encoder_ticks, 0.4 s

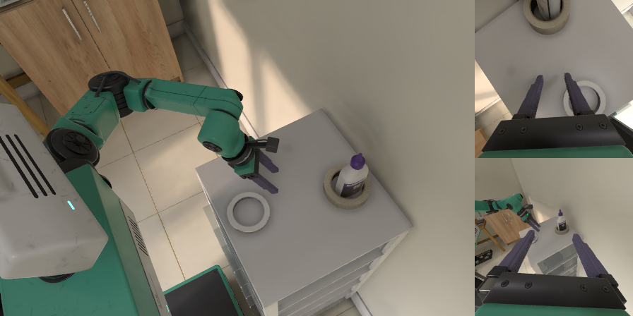R joints -14 53 43 97 -53 90 -49, 385 -299 284, 43 86 -27, 83 -49 -25, 80. L joints 39 58 -45 120 -121 75 20, 432 114 51, 40 -22 -89, -50 -87 0, 44. Torso joints 785. Camera 250 -253 879, 14 48 -87, 89 -44 -10
1891,2655,2533,3156,1444,3075,1488,80,2488,2711,1538,3411,668,2900,2271,44,785

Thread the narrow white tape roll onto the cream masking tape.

1892,2656,2531,3155,1443,3073,1487,80,2401,2890,1560,3544,763,2795,2194,44,785
